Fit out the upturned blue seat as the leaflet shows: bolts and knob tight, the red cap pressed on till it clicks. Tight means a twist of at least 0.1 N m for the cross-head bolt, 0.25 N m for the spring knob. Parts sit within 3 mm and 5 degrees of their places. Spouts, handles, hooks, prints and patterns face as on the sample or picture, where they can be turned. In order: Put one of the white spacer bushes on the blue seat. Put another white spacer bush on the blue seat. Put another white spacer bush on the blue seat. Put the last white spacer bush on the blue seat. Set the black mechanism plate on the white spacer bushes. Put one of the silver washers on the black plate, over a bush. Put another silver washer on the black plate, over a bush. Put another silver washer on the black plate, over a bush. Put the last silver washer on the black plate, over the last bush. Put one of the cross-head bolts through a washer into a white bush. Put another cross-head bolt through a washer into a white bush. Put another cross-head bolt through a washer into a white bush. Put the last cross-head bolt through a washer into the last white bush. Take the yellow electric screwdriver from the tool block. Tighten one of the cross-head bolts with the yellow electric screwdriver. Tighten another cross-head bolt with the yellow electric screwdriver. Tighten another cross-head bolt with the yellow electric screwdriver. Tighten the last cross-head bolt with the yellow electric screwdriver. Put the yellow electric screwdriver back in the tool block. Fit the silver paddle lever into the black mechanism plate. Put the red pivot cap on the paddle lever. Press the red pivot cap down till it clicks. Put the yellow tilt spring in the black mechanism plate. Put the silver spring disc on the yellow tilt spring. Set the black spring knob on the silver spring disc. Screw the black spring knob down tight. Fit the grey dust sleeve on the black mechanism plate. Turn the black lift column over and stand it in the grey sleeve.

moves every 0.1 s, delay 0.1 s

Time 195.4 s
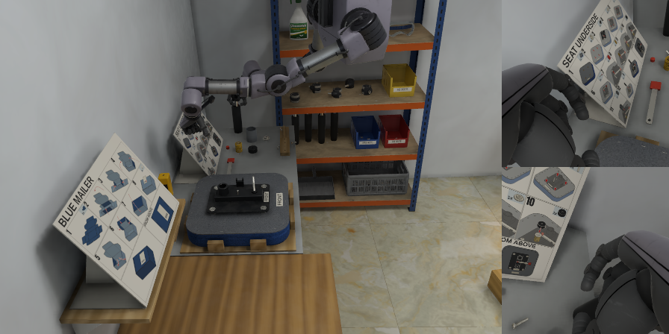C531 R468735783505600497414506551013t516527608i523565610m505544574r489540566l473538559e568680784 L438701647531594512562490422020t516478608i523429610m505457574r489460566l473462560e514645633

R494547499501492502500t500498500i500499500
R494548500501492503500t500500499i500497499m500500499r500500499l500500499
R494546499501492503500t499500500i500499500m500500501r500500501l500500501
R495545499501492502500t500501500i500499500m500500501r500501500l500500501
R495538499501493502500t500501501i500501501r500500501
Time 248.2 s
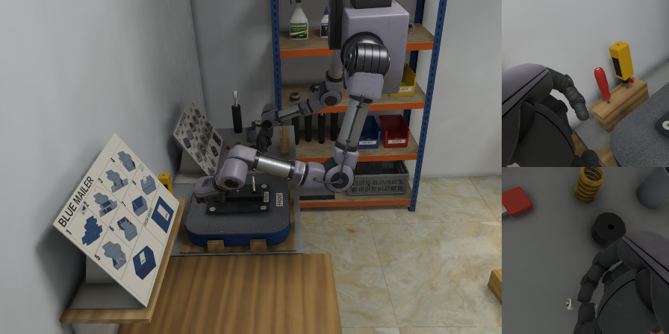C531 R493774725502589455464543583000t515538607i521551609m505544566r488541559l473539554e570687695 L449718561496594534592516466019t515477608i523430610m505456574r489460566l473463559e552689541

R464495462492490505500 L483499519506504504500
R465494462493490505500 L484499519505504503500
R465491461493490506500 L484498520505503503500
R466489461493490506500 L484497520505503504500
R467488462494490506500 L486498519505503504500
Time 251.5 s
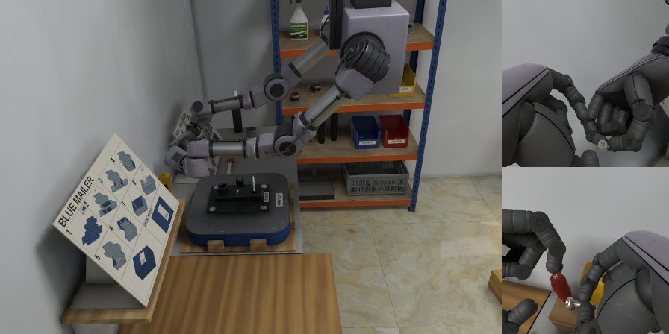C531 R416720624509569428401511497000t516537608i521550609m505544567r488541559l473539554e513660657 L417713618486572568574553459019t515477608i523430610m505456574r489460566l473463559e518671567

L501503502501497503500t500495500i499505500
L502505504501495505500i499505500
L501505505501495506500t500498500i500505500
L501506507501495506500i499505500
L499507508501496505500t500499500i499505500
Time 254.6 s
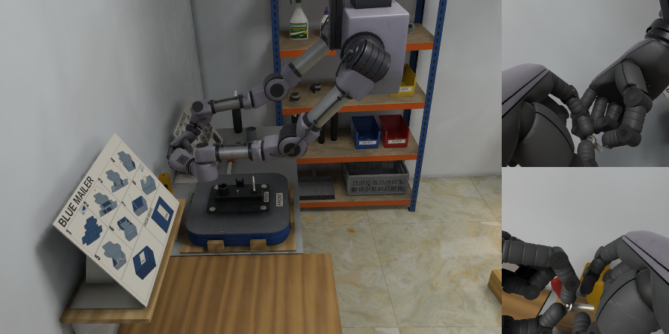C531 R416720624509569428401511497011t516527609i522563610m505543571r489541563l473538557e513660657 L417717622471568567571562468000t515467608i521448610m505455563r488458556l472460551e522673570

Rt500502500
Rm500500501r500500501l500500501
R499499501
R498495509
R496490519 L500499499
R497489531501500500500 L502496497
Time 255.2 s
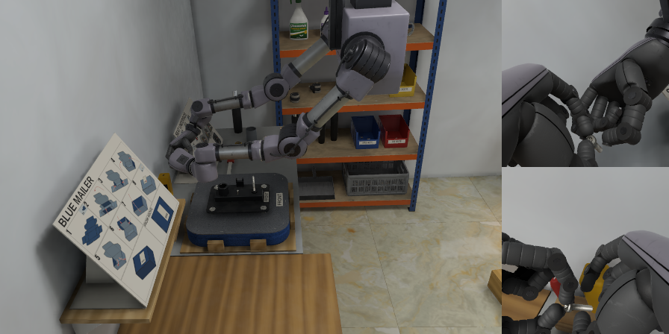C531 R416720624509569428401511497011t516528609i522564610m505543574r489540566l473538559e513660658 L417717622471568567571562468000t515467608i521448610m505455563r488458556l472460551e522673570

R501492538503501500500 L504493492
R509502543505502500500 L507492486498500499500
R516511545507503501500 L509492479495500498500
R521514545508503501500 L511495473491500496500
R523512543508503501500 L512497469489499494500
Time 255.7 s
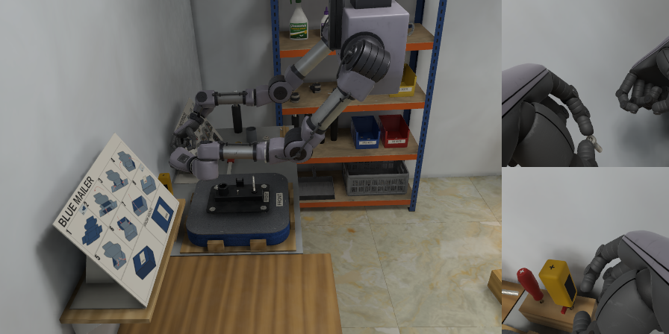C531 R419718646507574434401510501011t516528609i522564610m505543574r489540566l473538560e519668666 L419714616472571565572560465000t515467608i521448610m505455563r488458556l472460551e527677569

R525510542509502501500 L513498466487499493500
R528508542510502501500 L513499465486499493500
R531505540510502500500 L512499468487500494500
R533502539510502500500 L511499472489500495500
R535500536511501501500 L509500478491500496500
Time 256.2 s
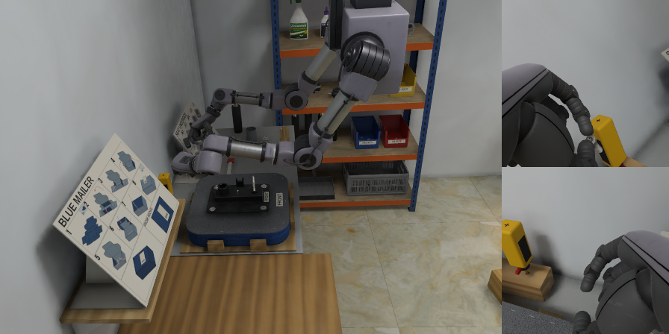C531 R434724669503585447401508507011t516528609i522564610m505543574r489540566l473538560e536680676 L426713597480587546578542454000t515467608i521448610m505455563r488458556l472460551e534682565

R538498534511501501500 L506500483493500496500
R540494531511501500500 L503500490
R540491528512500500500
R542487526512499500500
R544485522512499500500
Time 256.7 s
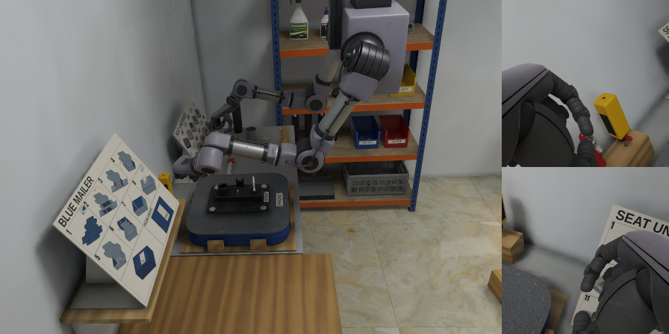C531 R455722687501594467401505511011t516528609i522564610m505543574r489540566l473538560e557687685 L428713589484592537580534451000t515467608i521448610m505455563r488458556l472460551e534683562

R544482518512499500500
R544480514511498500500
R544477510511497501500
R542476507510497501500
R536478503508497500500 L500500500499499500500
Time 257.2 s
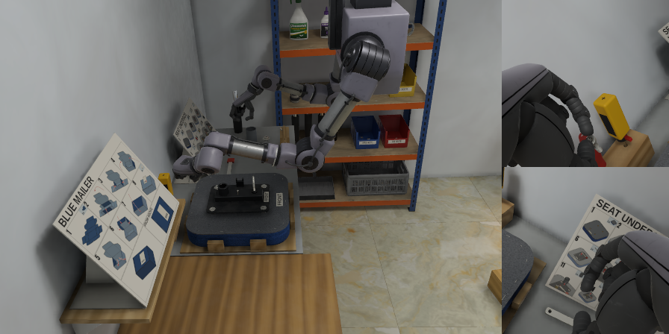C531 R479711696501599488400502509011t516528609i522564610m505543574r489540566l473538560e580688694 L428713589484592537580534451000t515467608i521448610m505455563r488458556l472460551e534682562

R529481501507497500500
R521487500505498500500
R515491499503499500500
R508495500
hold
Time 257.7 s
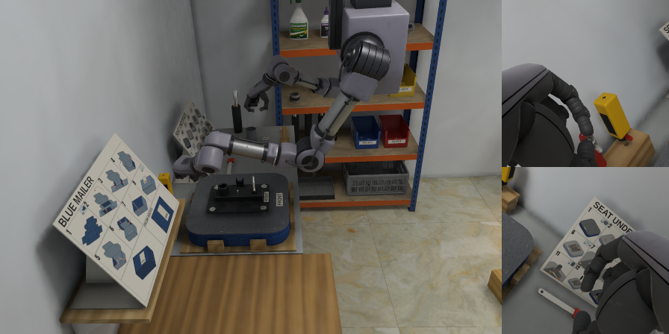C531 R493702697500600500400500505011t516528609i522564610m505543574r489540566l473538560e593685700 L428713589484592536581533451000t515467608i521448610m505455563r488458556l472460551e535683563

hold
hold
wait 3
L500499501
hold
hold
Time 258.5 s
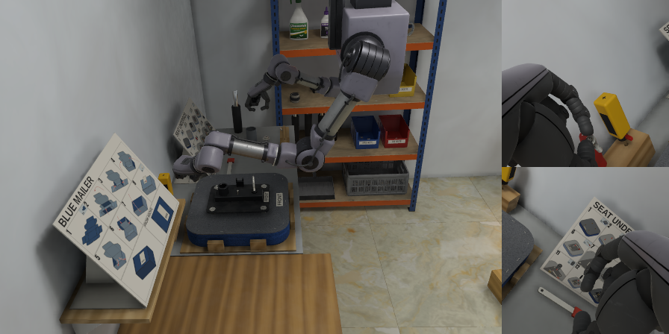C531 R494702697500600500400500505011t516528609i522564610m505543574r489540566l473538560e593684700 L428713589484592536581533451000t515467608i521448610m505455563r488458556l472460551e535683563

hold
B497499497
B490497487
B479494472
B468492457
B458491445
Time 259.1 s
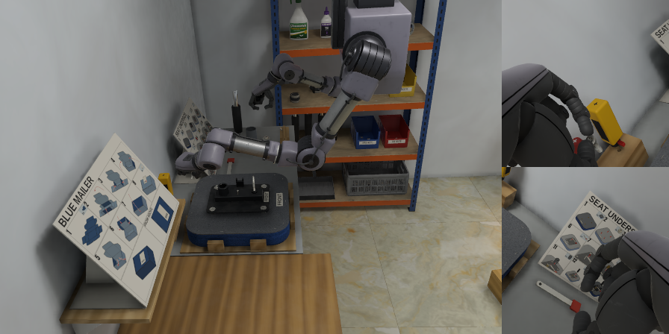C531 R501702701500600500400500509011t516528609i522564610m505543574r489540566l473538560e601684701 L431713596485592537578533448000t515467608i521448610m505455563r488458556l472460551e537682566

B451490437
B447489431
B444488426
Lt502494498 B445488428
B447489431
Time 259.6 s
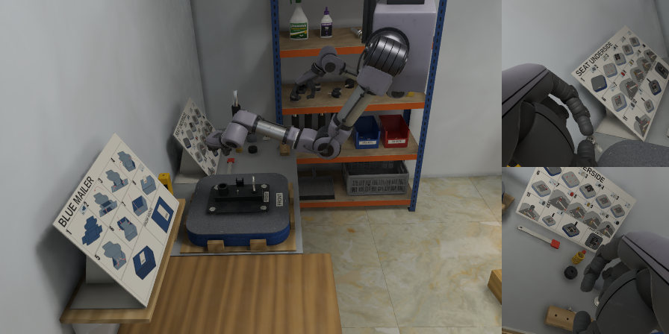C531 R546702720500600500405500530011t516528609i522564610m505543574r489540566l473538560e649684698 L456713633494592539566533432000t515467608i521448610m505455563r488458556l472460551e555682582

B453491438
B460492447
B468493458
B478494470
B490497486
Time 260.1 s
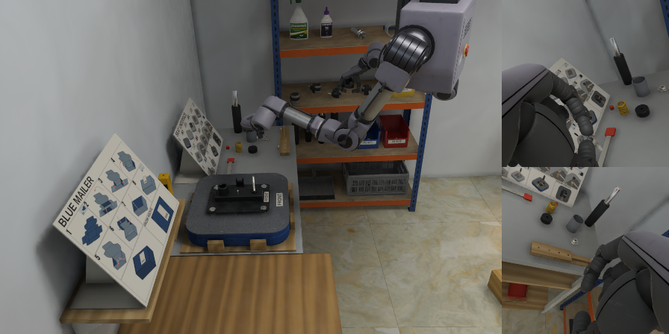C531 R603702729500600500415500552011t516528609i522564610m505543574r489540566l473538560e691684685 L494713667503592539547533418001t515467609i521448610m505455563r488458556l472460551e574682593

hold
hold
L500500500501501500500
L501501500
L500501500500500500500
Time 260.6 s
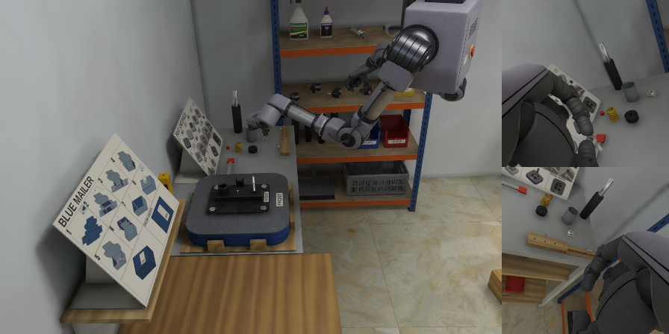C531 R608702730500600500416500555011t516528609i522564610m505543574r489540566l473538560e695684683 L497713670504592540545534417001t515467609i521448610m505455563r488458556l472460551e576683593

L500500500
hold
hold
R493509502498498500500 L501500491497500500500
R484519504496496500500 L502502482493500500500
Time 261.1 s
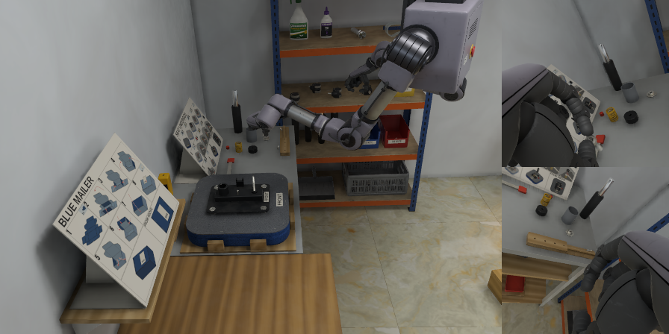C531 R608702730500600500416500555011t516528609i522564610m505543574r489540566l473538560e695684683 L497713670504592540545534417001t515467609i521448610m505455563r488458556l472460551e576683593

R476527504495494500500 L501510477491500501500
R470531503494492500500 L499520475490500501500
R464534500492490501500 L497530474489499501500
R459534497492489503500 L495534474489499501500
R457532492492488504500 L496536474489500500500
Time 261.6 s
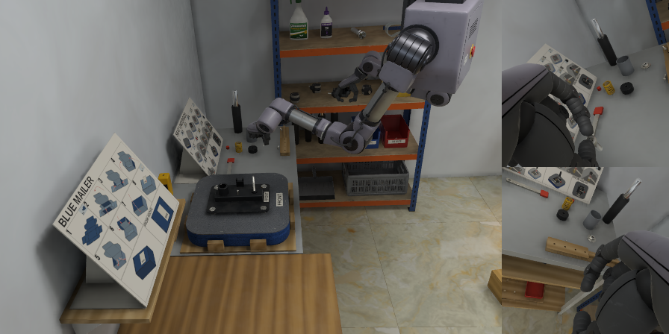C531 R597714731501600491411505545011t516528609i522564610m505543574r489540566l473538560e680689681 L497719659503596527544523413001t515467609i521448610m505455563r488458556l472460551e577684589

R455529488492488505500 L496536474489500501500
R454525485492488506500 L495535475489499501500
R453522482492489507500 L496534476490499501500
R454517478493489508500 L497528481492500501500
R454513474493489508500 L498524486494500501500
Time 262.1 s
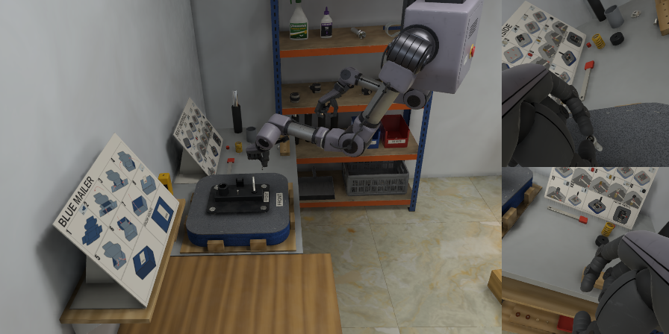C531 R570731725495596474402501522011t516528609i522564610m505543574r489540566l473538560e657689681 L494740643501600506545505411001t515467609i521448610m505455563r488458556l472460551e576685585

R454510472494490508500 L498518492
R455507471494490509500 L499513497499500500500
R456503468494490509500 L500507499
R457500466495490509500
R459498465495491509500
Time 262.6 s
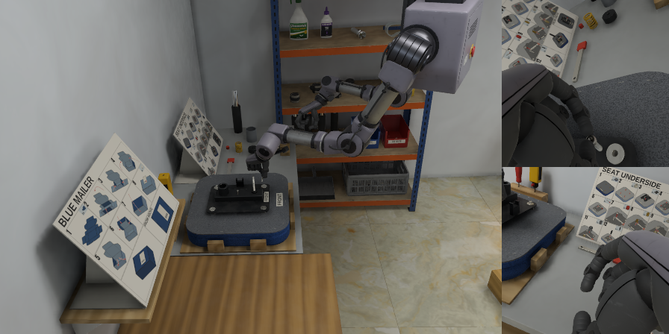C531 R545736709487591461401487503011t516528609i522564610m505543574r489540566l473538560e637685679 L493749639500600500545500411001t515467609i521448610m505455563r488458556l472460551e574684585

R461496464495491508500
R463494463496491508500
R465492462496492508500
R472492466497493507500
R478492472498494506500
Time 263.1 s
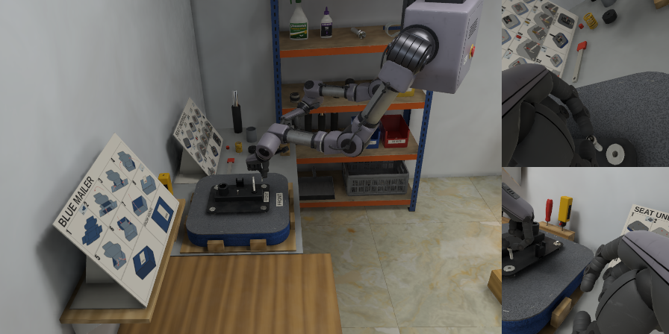C531 R523734690481585451405472488011t516528609i522564610m505543574r489540566l473538560e620676677 L493749639500600500545500411001t515467609i521448610m505455563r488458556l472460551e575684585

R485494480498496505500
R490496486498498503500
R495498493
hold
hold
